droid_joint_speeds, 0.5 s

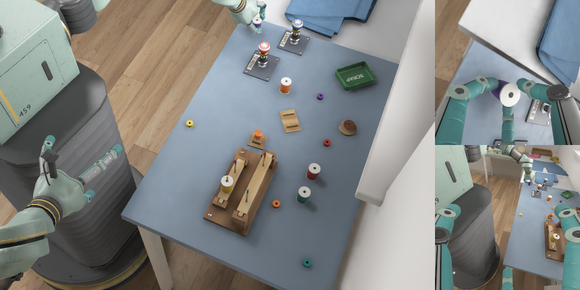R joints 60 38 -25 115 -87 107 -129, 355 -88 346, -32 84 -45, 91 14 -39, 142, tips 0 -82 147, 71 41 147, -71 41 147. L joints 94 103 -119 101 -154 68 69, 283 741 36, 20 54 -82, 28 77 57, 31, tips 0 24 147, 21 -11 146, -20 -10 147. Torso joints 324. Camera 844 -335 1184, -29 44 -85, 83 56 0

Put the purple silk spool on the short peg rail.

[0.00, 0.00, 0.00, 0.00, 0.00, 0.00, 0.00, 0.00, 0.000, 0.000, 0.000, 0.000, 0.000, 0.000, 0.000, 0.000, 0.000, -0.02, 0.09, 0.34, 0.09, 0.12, 0.26, -0.46, 0.91, 0.000, -0.007, -0.003, -0.009, 0.004, -0.003, 0.009, 0.002, -0.005, 0.000]
